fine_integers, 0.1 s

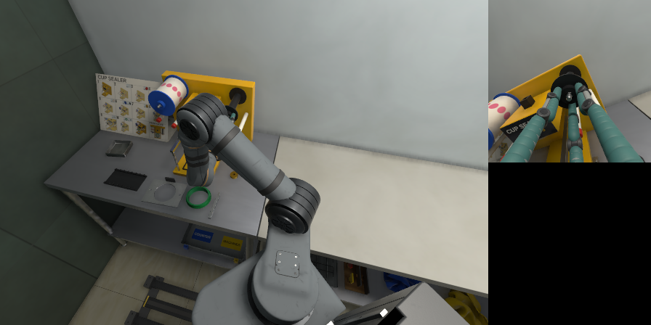R 647 -173 283, 72 -70 0, -67 -69 27, 33. Base. Head -31 48. Camera 7 129 806, 57 -34 -75, -51 -86 0
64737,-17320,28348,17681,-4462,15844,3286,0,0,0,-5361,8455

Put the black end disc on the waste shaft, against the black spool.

64858,-17508,28248,17674,-4465,15867,4707,10,8,-1,-5359,8456
